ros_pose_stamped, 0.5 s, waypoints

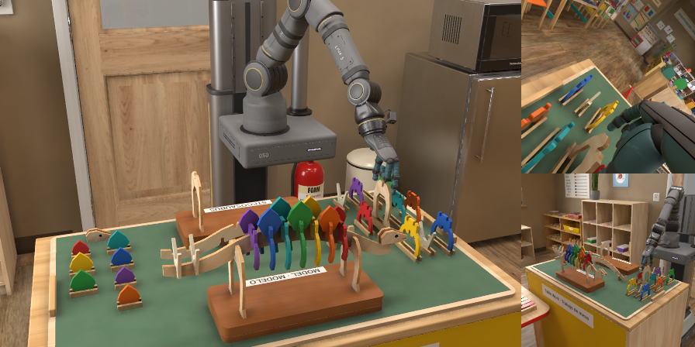R 543 127 125, 0 0 -100, 100 -1 0, 47, tips 13 -2 105, 13 79 105, 5 36 62. Base. Camera 1583 -530 653, -87 30 -39, 32 95 0
pose: {position: {x: 0.5431, y: 0.1273, z: 0.1254}, orientation: {x: -0.710, y: -0.704, z: 0.002, w: 0.001}}
gripper: {position: 0.0473}
thumb: {thumb_x: 0.0128, thumb_y: -0.0021, thumb_z: 0.1048}
index: {index_x: 0.0127, index_y: 0.0793, index_z: 0.1053}
middle: {middle_x: 0.0055, middle_y: 0.0363, middle_z: 0.0619}
base: {forward: 0.0000, left: 0.0000, turn_left: 0.000}

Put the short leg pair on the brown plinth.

pose: {position: {x: 0.5432, y: 0.1274, z: 0.1085}, orientation: {x: -0.710, y: -0.704, z: -0.002, w: 0.003}}
gripper: {position: 0.0268}
thumb: {thumb_x: 0.0128, thumb_y: 0.0068, thumb_z: 0.1057}
index: {index_x: 0.0127, index_y: 0.0679, index_z: 0.1061}
middle: {middle_x: 0.0055, middle_y: 0.0363, middle_z: 0.0599}
base: {forward: 0.0000, left: 0.0001, turn_left: 0.000}
